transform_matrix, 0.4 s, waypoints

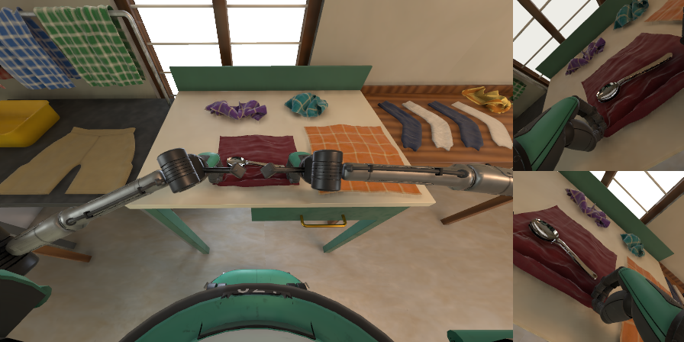R 408 -109 863, 1 0 -100, 100 0 1, 0, tips 16 44 122, 23 55 124, 6 54 124, -10 43 56, -22 42 51. L 406 121 863, 1 -1 -100, -100 0 -1, 0, tips 15 -47 121, 24 -52 124, 6 -52 123, -10 -43 56, -22 -42 51. Base. Head 0 48. Camera 123 0 1303, 58 0 -81, 0 -100 0
right matrix: -0.005 1.000 0.013 0.408 1.000 0.005 -0.001 -0.109 -0.001 0.013 -1.000 0.863; gripper: 0.000; thumb: 0.016 0.044 0.122; index: 0.023 0.055 0.124; middle: 0.006 0.054 0.124; ring: -0.010 0.043 0.056; little: -0.022 0.042 0.051
left matrix: -0.002 -1.000 0.006 0.406 -1.000 0.002 -0.006 0.121 0.006 -0.006 -1.000 0.863; gripper: 0.000; thumb: 0.015 -0.047 0.121; index: 0.024 -0.052 0.124; middle: 0.006 -0.052 0.123; ring: -0.010 -0.043 0.056; little: -0.022 -0.042 0.051
base: 0.000 0.000 0.000
head: 0.001 0.839

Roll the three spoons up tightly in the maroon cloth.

right matrix: -0.001 1.000 -0.021 0.411 1.000 0.001 0.000 -0.110 0.000 -0.021 -1.000 0.866; thumb: 0.017 0.057 0.117; index: 0.022 0.048 0.121; middle: 0.005 0.047 0.121; little: -0.021 0.041 0.051
left matrix: -0.001 -1.000 -0.027 0.408 -1.000 0.002 -0.006 0.121 0.006 0.027 -1.000 0.865; thumb: 0.017 -0.058 0.116; index: 0.022 -0.046 0.121; middle: 0.006 -0.047 0.120; ring: -0.011 -0.043 0.056; little: -0.021 -0.041 0.051
